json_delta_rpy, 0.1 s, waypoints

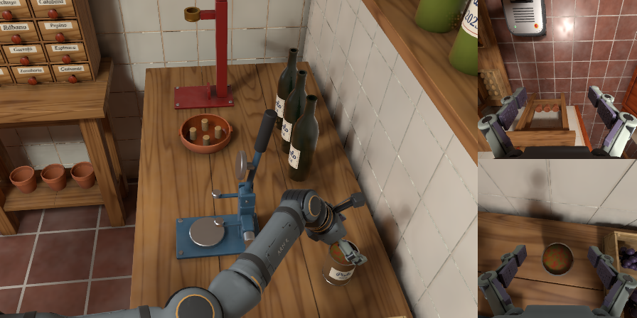R 358 -886 148, 8 -66 -75, -99 -12 -1, 106. L 401 336 335, 0 0 -100, 0 100 0, 106. Camera -184 -536 995, 70 -10 -71, -11 -99 2

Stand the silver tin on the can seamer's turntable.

{"right": {"position": {"x": -0.6, "y": -0.3, "z": 0.0}}, "left": {"position": {"x": 0.5, "y": 0.2, "z": -1.7}, "rotation": {"roll": -0.1, "pitch": -0.1, "yaw": 0.0}}}
